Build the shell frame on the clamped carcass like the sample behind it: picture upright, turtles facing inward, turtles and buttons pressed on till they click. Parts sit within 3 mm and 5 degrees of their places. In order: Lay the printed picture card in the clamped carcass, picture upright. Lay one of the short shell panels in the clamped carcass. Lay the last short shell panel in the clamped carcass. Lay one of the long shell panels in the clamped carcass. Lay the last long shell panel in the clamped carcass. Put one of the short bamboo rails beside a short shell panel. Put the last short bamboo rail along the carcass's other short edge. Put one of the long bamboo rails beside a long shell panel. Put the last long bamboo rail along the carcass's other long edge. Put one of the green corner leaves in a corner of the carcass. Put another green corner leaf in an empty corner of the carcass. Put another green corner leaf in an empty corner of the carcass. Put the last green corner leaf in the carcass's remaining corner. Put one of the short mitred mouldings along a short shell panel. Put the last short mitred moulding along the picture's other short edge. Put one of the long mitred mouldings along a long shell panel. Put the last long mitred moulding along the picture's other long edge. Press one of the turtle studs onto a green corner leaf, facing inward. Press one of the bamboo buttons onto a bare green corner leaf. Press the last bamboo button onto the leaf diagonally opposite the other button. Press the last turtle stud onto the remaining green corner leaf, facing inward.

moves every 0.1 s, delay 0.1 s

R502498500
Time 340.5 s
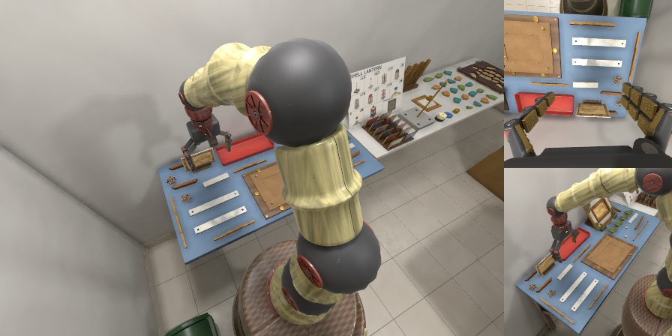C554 R464659379501600500414500448132e514536303

B500496500
B499485500
R503499500 B497470500
B496457500
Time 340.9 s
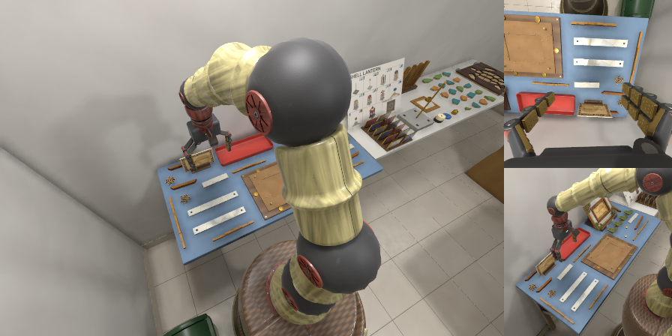C554 R465659379501600500414501448132e515536304

R506498501 B495448500
B495444500
B495444500
B495450500
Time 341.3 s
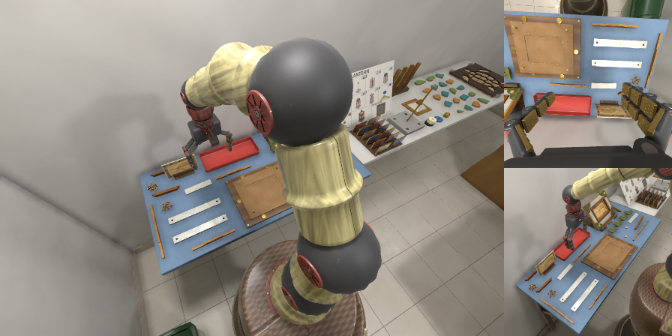C554 R464659379500600500414500449132e511536302

B496461500
B498475500
hold
hold
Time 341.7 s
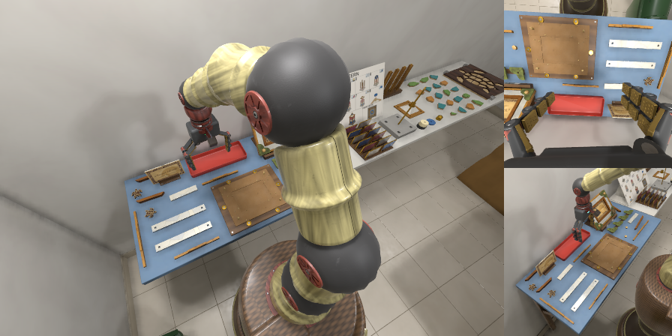C554 R462659378500600499414500448132e511537302

hold
hold
hold
hold
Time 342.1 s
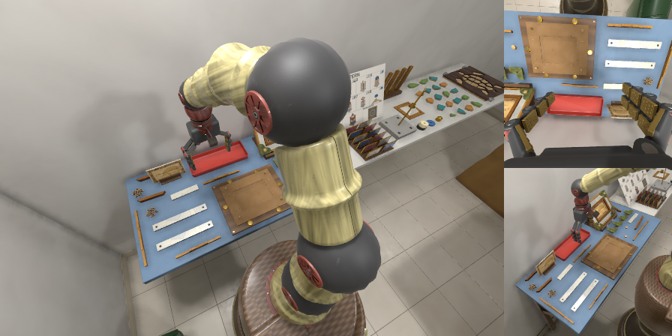C554 R464659379501600500414501448132e515536304

hold
hold
R499499500500501500500
R493502502500507500500
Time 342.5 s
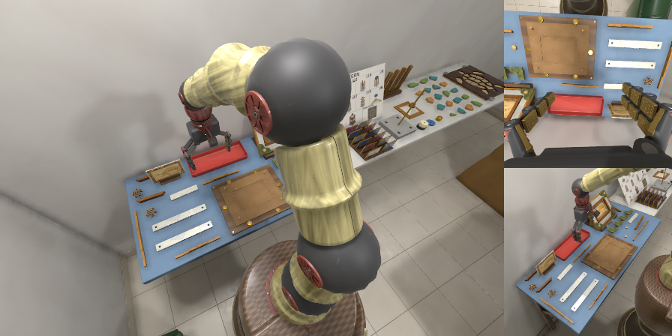C554 R464659379501600500414500449132e514536303

R483507505500515500460
R467513509500526500460
R454518513500535500460
R446522516500542501500
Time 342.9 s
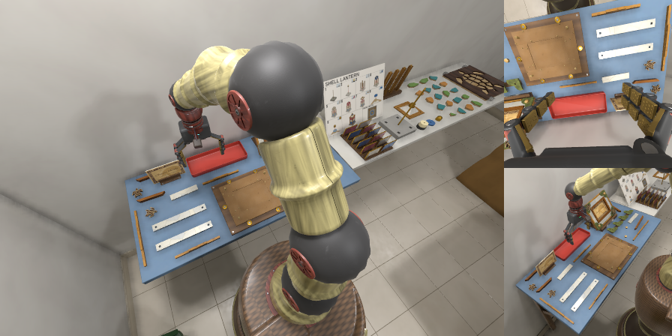C554 R453663382501600499403501474131e508539309

R443524516501544501460
R443523516501545501460
R443522515501545502460
R443522516501545502460
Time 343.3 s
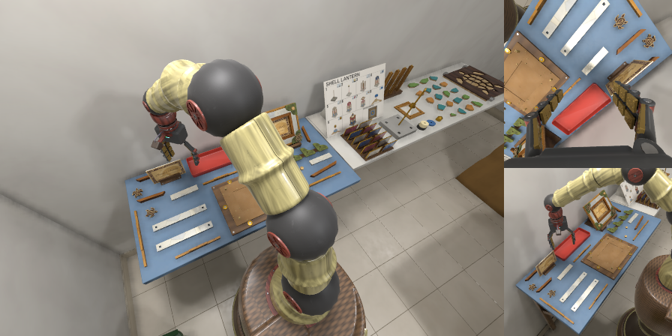C554 R430674389502600499407502537100e493550320

R445522516501544502460
R451521514501539501460
R461518511501531501460
R476512507501520502460
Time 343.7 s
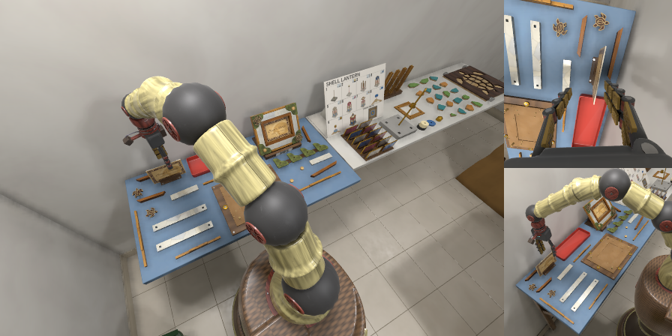C554 R409684395502600499444502583065e477565329

R489506504501511502500
R498502501
hold
R501500499
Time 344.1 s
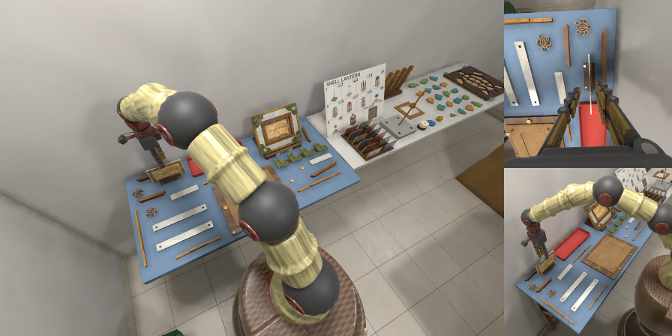C554 R404687396501600500456501590030e473571331

hold
R501499500
hold
hold
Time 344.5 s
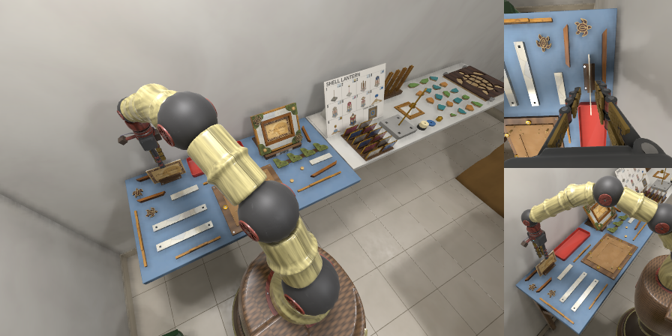C554 R403688396500600500456500590030e473571331

hold
R502497499
R503496499
hold
hold
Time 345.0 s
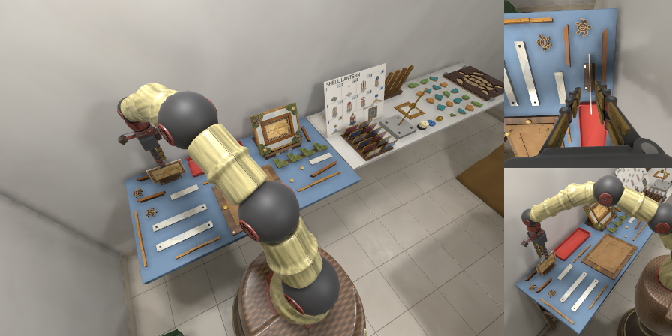C554 R404687396500600500456500590030e473570331

hold
R501503502
R500508504
R500513504
R501514502
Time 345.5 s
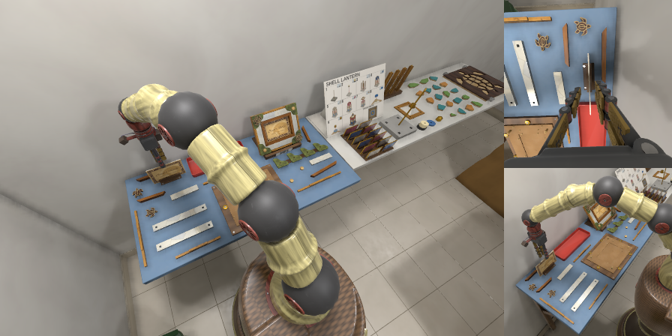C554 R403689397500600500456500590030e472572332

R502512500
R502507499
hold
hold
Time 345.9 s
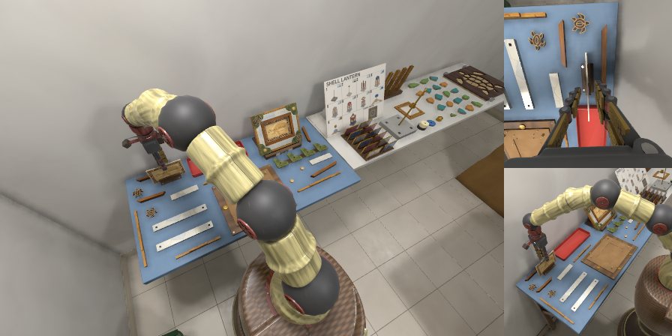C554 R403694398500600500456500590030e471574333

R501499499500500500470
hold
hold
R502497500
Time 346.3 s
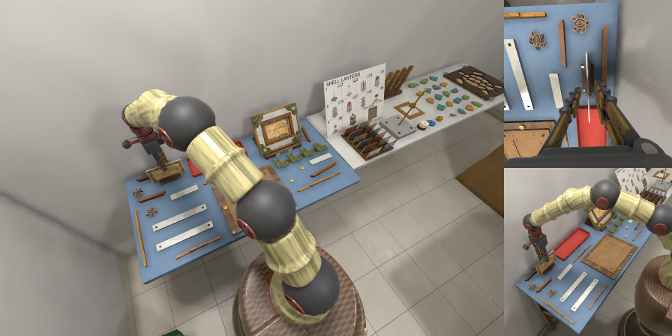C554 R403695398500600500456501590030e471575333

hold
hold
hold
hold
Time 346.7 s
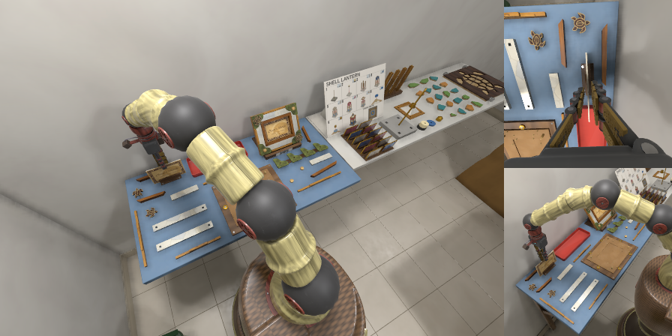C554 R403694398500600500456500590011e471575333

hold
hold
hold
hold
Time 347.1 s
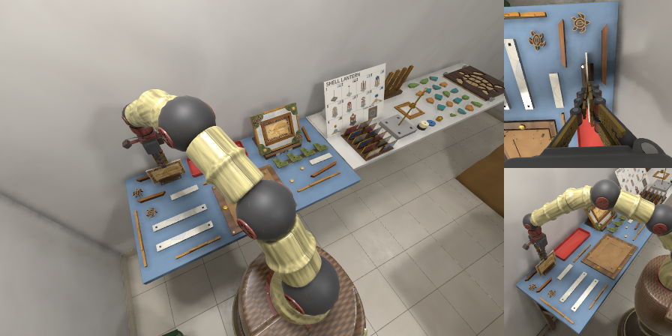C554 R403695398500600500456501590001e471575333

R501494499
R501489499
R502482499
R502477499
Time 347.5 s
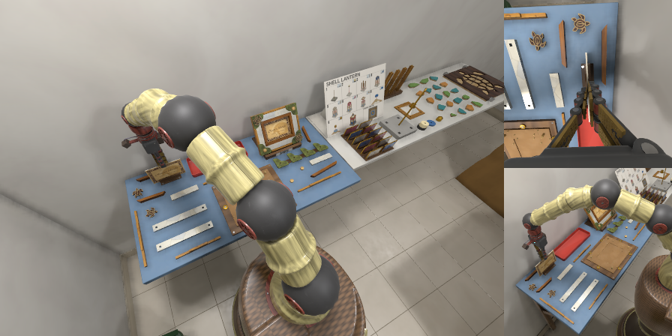C554 R403693397500600500456500590001e471574333

R502474500
R503476499
R511482498499500500500
R521487495497500499500
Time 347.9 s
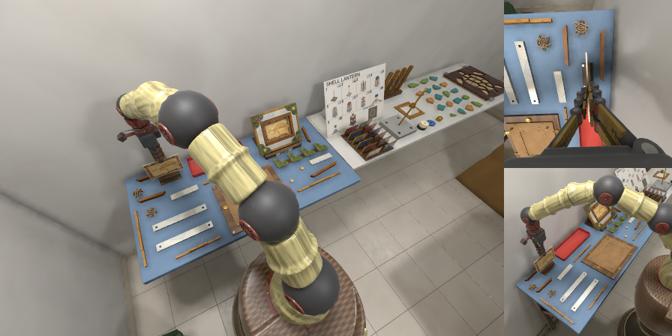C554 R403684398500600500456500590001e473570331

R536492492495500497500
R549497490494500496500
R557500488493500496500
R560500487492500495500
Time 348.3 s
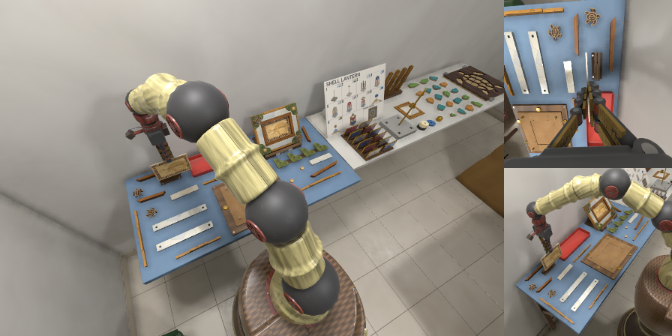C554 R417681395503600494456507590001e480564330

R561501486491500494500
R560501487492500495500
R561501487492500495500
R562500486492500495500
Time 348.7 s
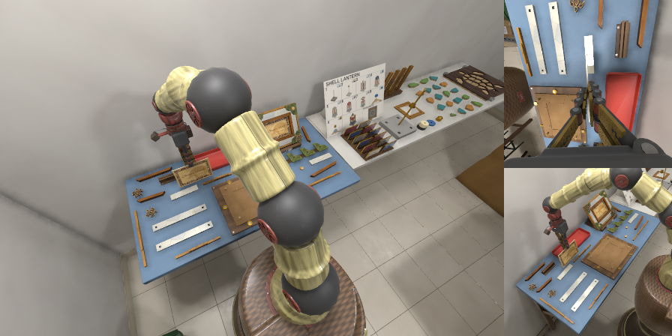C554 R440682389509598483457519588001e490558330

R562500486492499494500
R562501487492499494500
R561501487491500494500
R561501487491500495500
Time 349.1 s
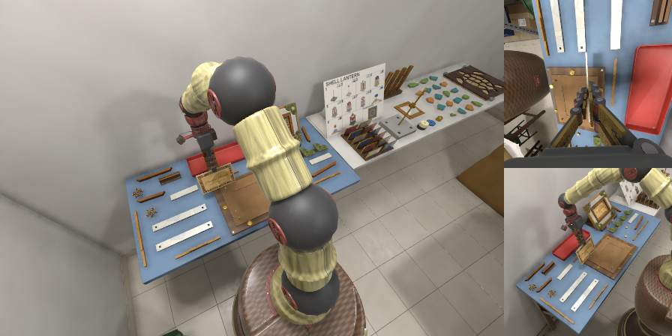C554 R465683383516595473458531585001e499554330

R561501487492499495500
R560501487492499495500
R552503489493500495500
R542505491495500496500
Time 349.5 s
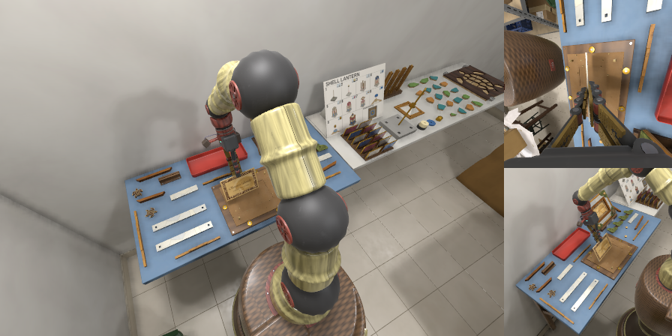C554 R489684378521590461460544581001e508553331

R528508494497499497500
R514509496498499498500
R505508498
R501505499
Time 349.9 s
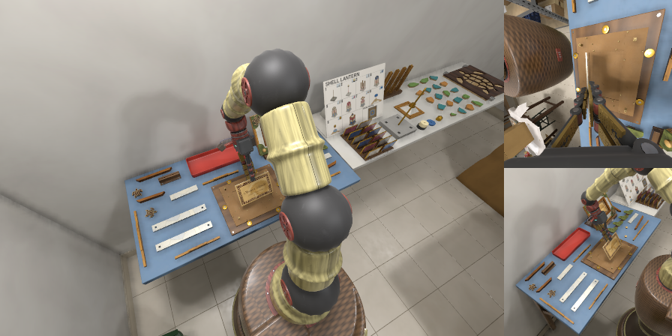C554 R501687375524587456462550578001e511554334

hold
R501499499
hold
hold
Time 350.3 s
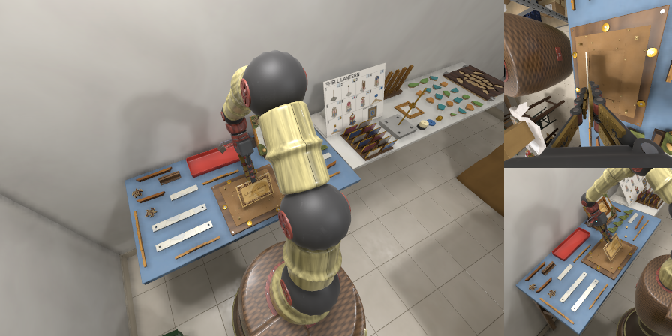C554 R502689375525586456462550578001e511555335

hold
hold
R500499499
R499499499
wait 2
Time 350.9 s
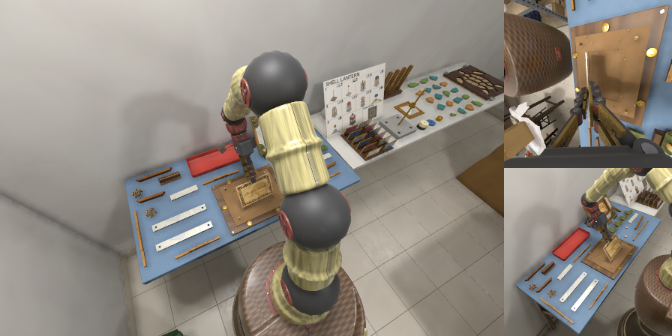C554 R502689375525586456462550578001e511555335

hold
R501503498
R500508497
R500510498
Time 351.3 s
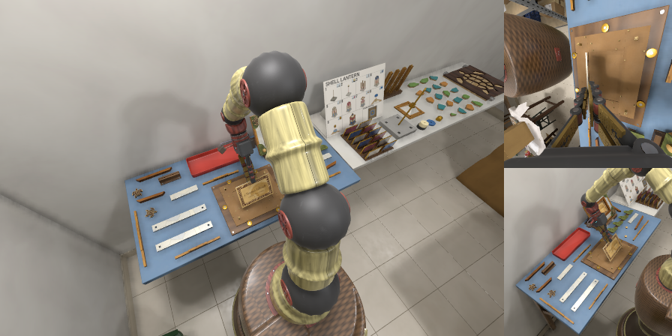C554 R502690375525586456462550578001e511555335

R500508499
R501505499
R501502499
hold
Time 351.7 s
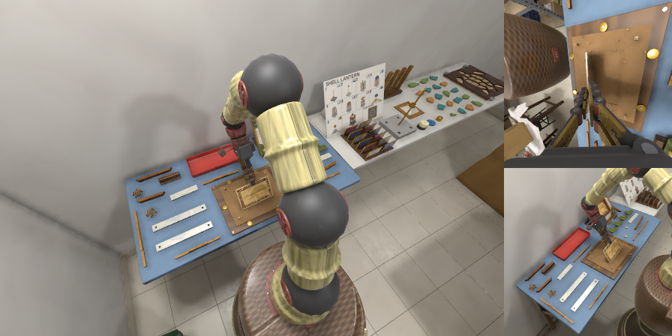C554 R502694375525586456462550578001e510557337

hold
R501501499
R501504498
R500503497
R499501497
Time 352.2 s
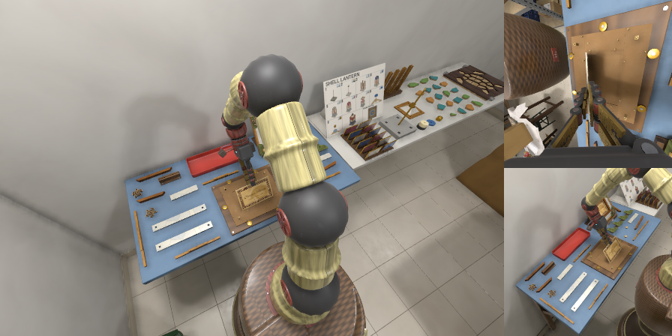C554 R502695375525586456462550578001e510558338

R500500497500501501500
R502500497
R504501498500501502500
R504501499500501502500
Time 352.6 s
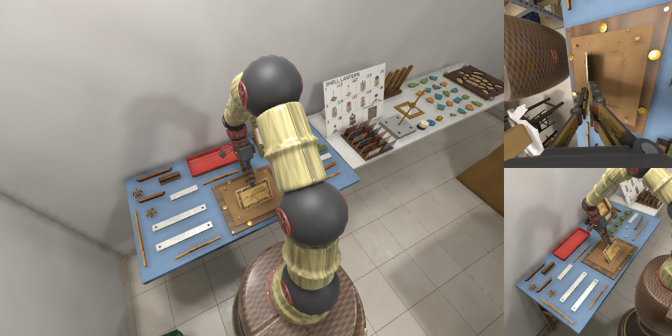C554 R501695374524586456462550578001e510558338

R503501498
R502500497
R502500497
hold
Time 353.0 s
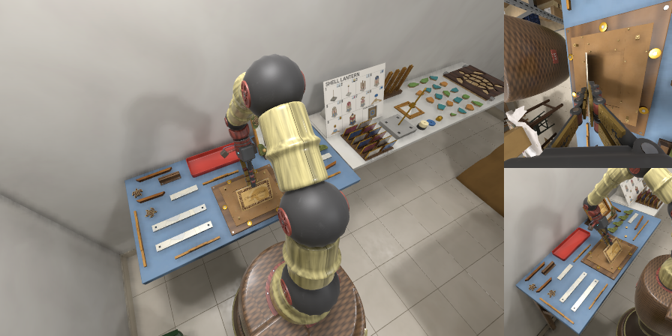C554 R502696374522587455462550578001e511558338

hold
R501500498499500500518
hold
hold
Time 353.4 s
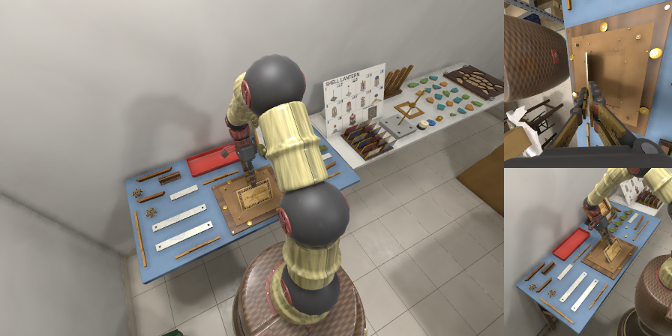C554 R502696374522586455462550578001e511558338

hold
hold
R501499499
hold
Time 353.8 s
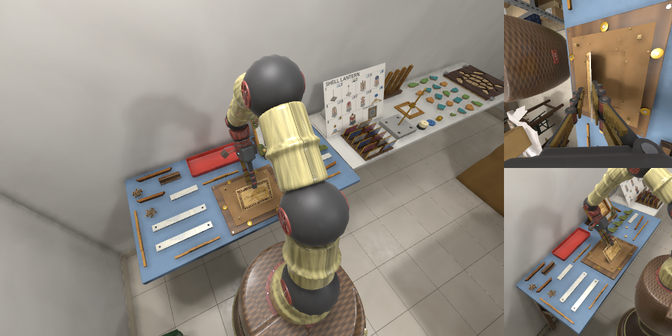C554 R503696373522586455462550578020e511558338

hold
R500498500
R499499501
R498502505
R496506509
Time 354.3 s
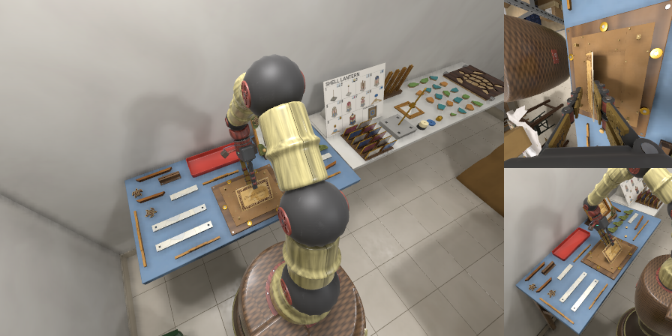C554 R502696374522586455462550578024e511558338

R494511512
R494514512
R494515512
R495516510
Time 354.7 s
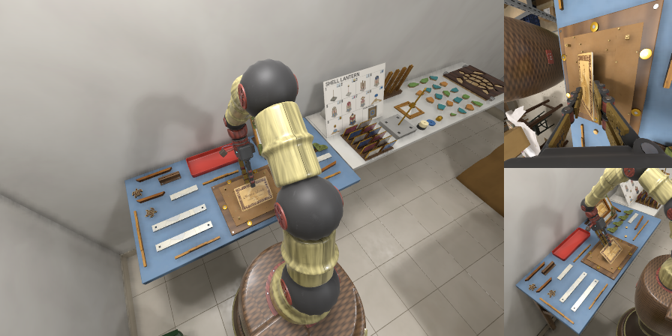C554 R500701378522586454462551577024e509563343

R496516508
R497515506
R498513504
R499510503
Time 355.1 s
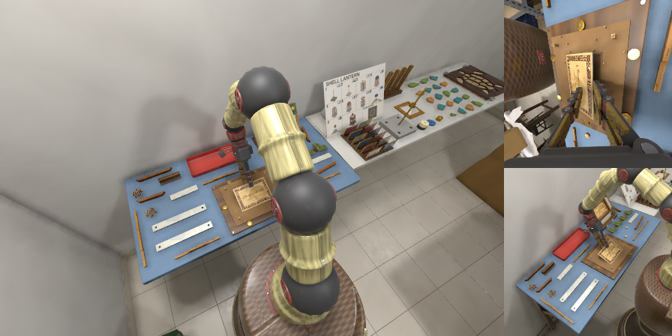C554 R498708382522586454462551577024e507569348

R500507501
R500505500
R500503500
R499501502
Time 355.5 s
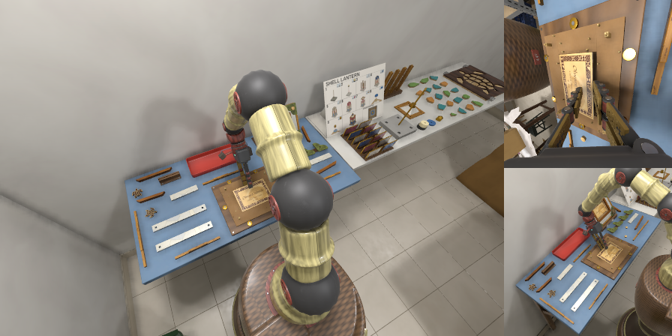C554 R498712383522586454462551578024e506572350

R499499503
R499498503
R499496502
R499493502
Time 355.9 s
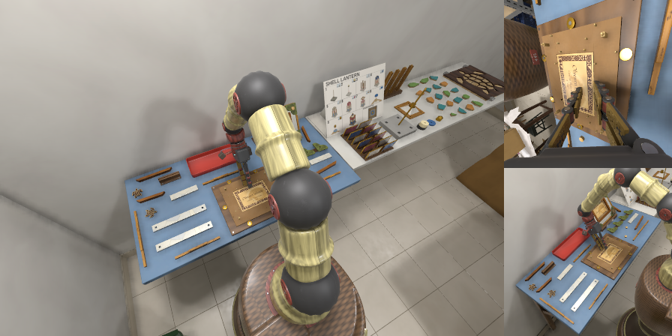C554 R497712385522586454462550578024e506573351

R499493501
hold
R500498499
hold
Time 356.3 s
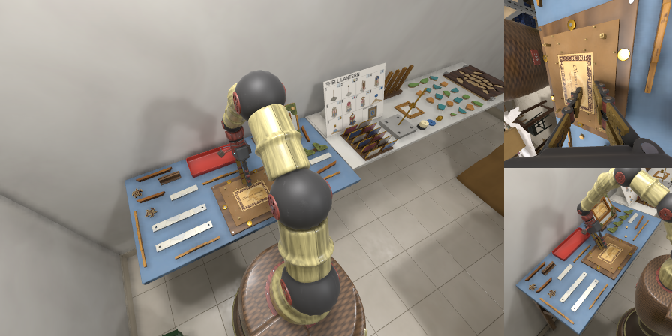C554 R497711386522586455462550578024e506572351

hold
R501494499
R502490500
R509484503502500501500
R519482507503500501519
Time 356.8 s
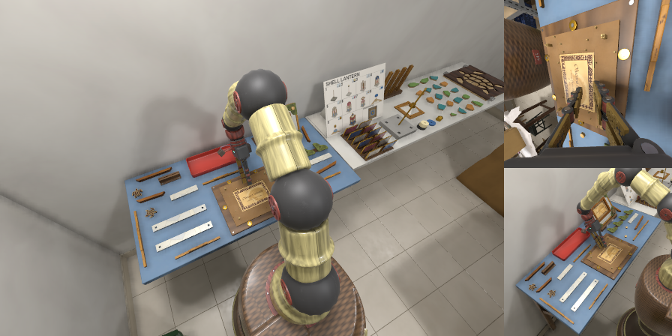C554 R497708386522586455462550578024e506571350

R534483514505500502500
R546489519506500503500
R554494523508500504500
R557498524508500504500
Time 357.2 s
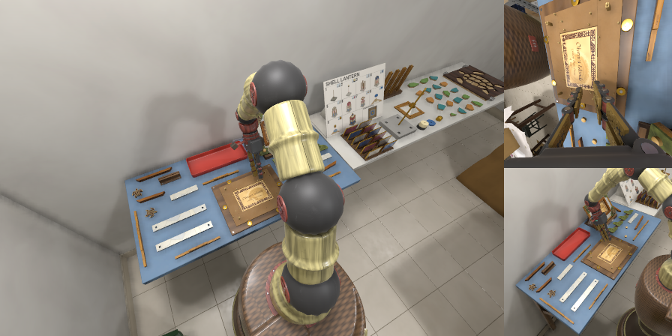C554 R512703392518590461460543581024e515565348

R558500523508500503500
R557500523508500503500
R556500524509500503500
R556500524509500503500
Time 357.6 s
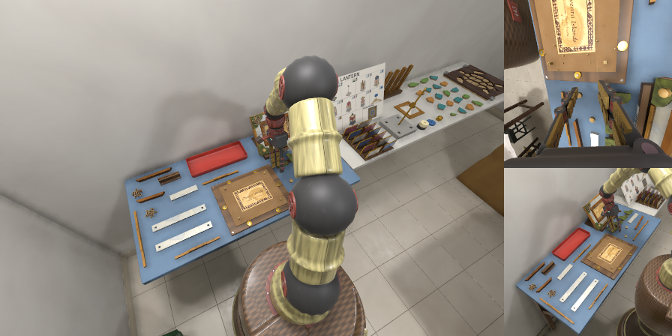C554 R535703402512595472459531586043e528563347

R557500523509500503500
R557500523509499503500
R557500524509499503500
R556500524509500503500
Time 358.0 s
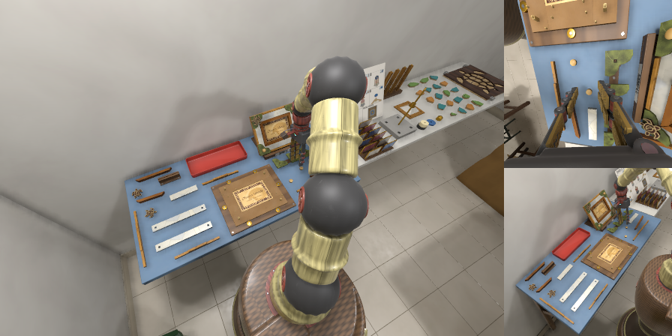C554 R558704413507598484457518588043e542564348

R556500524509500503500
R554501523508500503500
R548504520507500503500
R538508516506500502500
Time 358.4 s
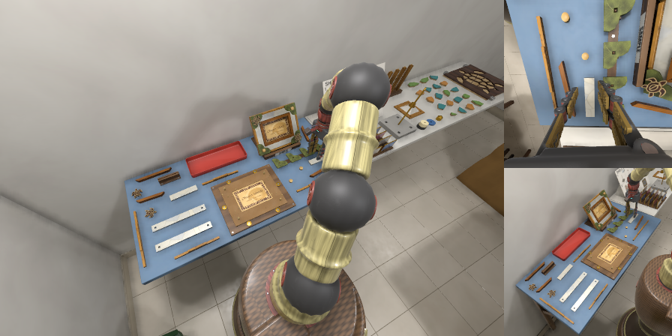C554 R581705423501600494457506590043e555567349

R524512509505500501500
R511514505
R503512501
R500509499
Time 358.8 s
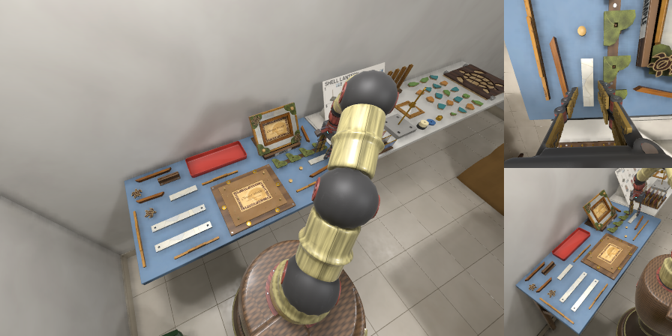C554 R590711427499600499457500590043e562573351

hold
hold
hold
hold
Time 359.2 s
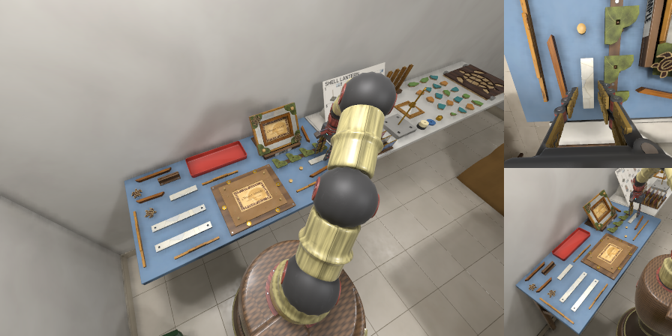C554 R590713427500600500457500590043e563574352

hold
hold
hold
R499498498
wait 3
R498502498
R497507497500501500500
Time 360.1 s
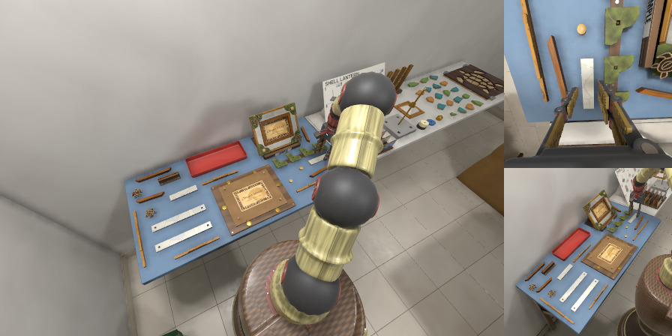C554 R590713426500600500457500590043e562574352

R498511497
R499512498
R500510499
R500506499
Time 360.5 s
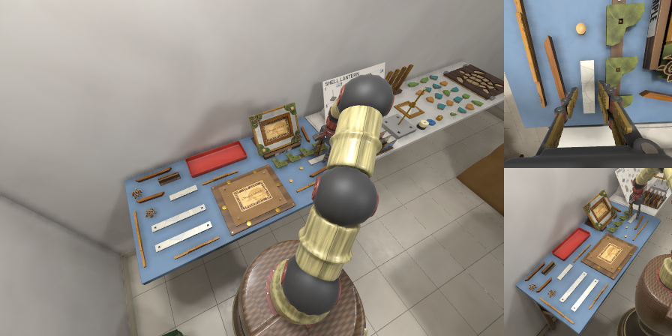C554 R589717426500600499457501590043e563576353

R500501499
hold
R499498498501500500460
R499498498501500500460
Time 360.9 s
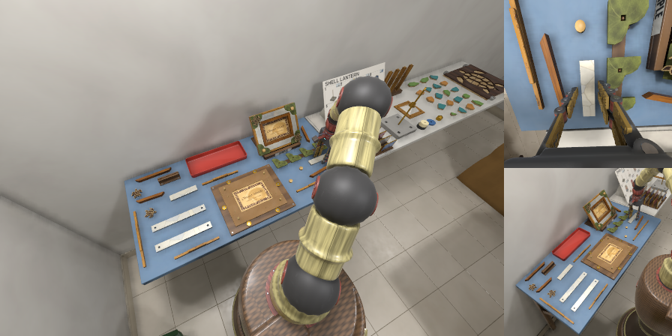C554 R589720426500600500457500590043e563578354

R500498498500500500460
R500498499
hold
R500498499500500500462
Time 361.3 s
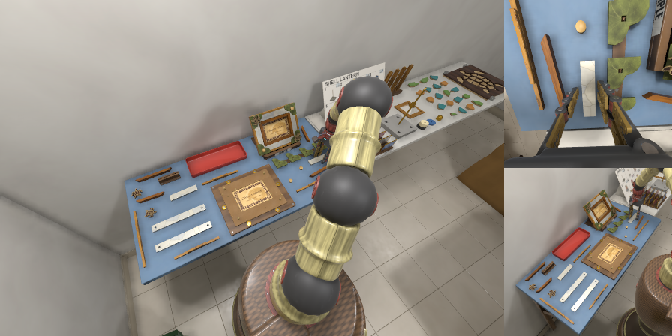C554 R589719426500600500457500590038e563578354

hold
hold
hold
hold
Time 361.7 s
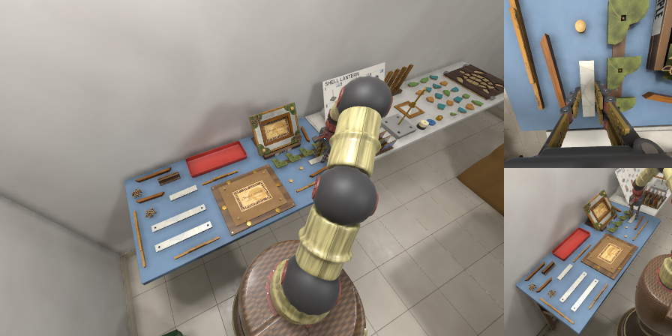C554 R589720426500600500457500590027e563578354

hold
hold
R499494499
R498488498
R492480493500495500500
